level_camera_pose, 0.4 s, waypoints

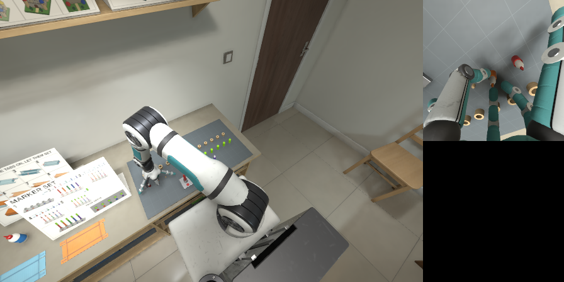R -349 956 414, 0 100 0, -55 1 84, 29, tips 0 -22 147, 113 -37 129, 13 18 147, -13 18 147, -111 -36 131. Base. Camera 1000, 0 80 60, 100 0 0
R413739354500600500445501584029t500500500i500500500m500500500r500500500l500500500 B500500500

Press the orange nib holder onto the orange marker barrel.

R413743353500600500445500584000t500518493i496501503m491487495r509487495l501500500
